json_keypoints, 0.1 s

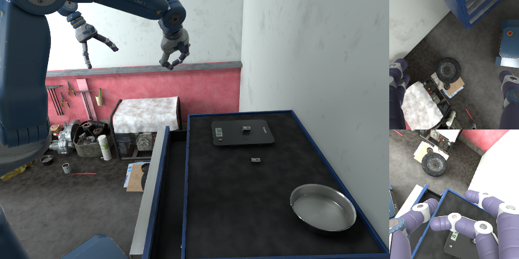R 598 -220 1247, 45 44 -78, 89 -27 36, 16, tips 0 -32 145, 12 23 146, -12 -22 118. L 538 234 1201, 29 -29 -91, -96 -7 -28, 126, tips 0 75 145, 12 -74 147, -12 -74 147. Camera 22 -895 1519, 58 62 -53, 71 -71 -5
{"right": {"points": [544.4, -272.8, 1340.6, 582.0, -215.0, 1240.8, 613.8, -224.5, 1253.6], "thumb": [0.0, -32.0, 145.4], "index": [11.5, 23.1, 146.4], "middle": [-11.5, -21.7, 118.2]}, "left": {"points": [504.0, 268.7, 1310.0, 468.5, 228.9, 1180.0, 608.4, 238.6, 1221.0], "thumb": [0.0, 75.1, 145.5], "index": [11.5, -74.1, 146.5], "middle": [-11.5, -74.1, 146.5]}}

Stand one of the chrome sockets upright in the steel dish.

{"right": {"points": [579.3, -282.1, 1333.3, 644.1, -220.9, 1251.0, 670.2, -241.7, 1263.9], "thumb": [0.0, -32.1, 145.5], "index": [11.5, 23.6, 146.7], "middle": [-11.5, -22.7, 113.2]}, "left": {"points": [504.0, 268.5, 1310.0, 468.6, 228.7, 1180.0, 608.5, 238.6, 1220.9]}}
